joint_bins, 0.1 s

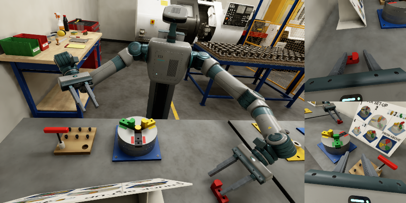R joints 40 45 -1 107 -95 87 -19, 657 -326 157, 54 65 -54, 77 -64 0, 46. L joints 76 37 -68 56 -65 65 -60, 836 230 42, 30 -71 -64, -92 -38 -1, 60. Torso joints 627. Base. Camera 1147 -49 567, -83 -2 -56, -10 99 12

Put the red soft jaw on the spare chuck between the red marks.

128 128 128 128 128 128 128 92 128 128 128 129 128 128 129 40 128 128 128 128
